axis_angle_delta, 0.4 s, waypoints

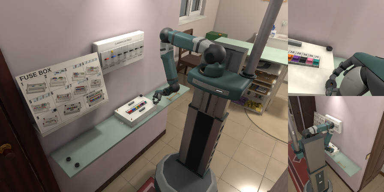R 50 -369 80, 29 -17 -94, -44 -90 2, 8, tips 15 30 124, 22 61 125, 7 45 62. Base. Camera 1018 339 936, -63 -54 -56, -66 75 3

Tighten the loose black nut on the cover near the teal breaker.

position: 0.1 -0.1 0.1; rotation: -0.54 0.69 0.48 0.2; gripper: 1.6; thumb: 0.0 -0.7 0.0; index: -0.1 0.7 0.0; middle: 0.0 0.0 0.1
base: 0.0 0.0 0.0
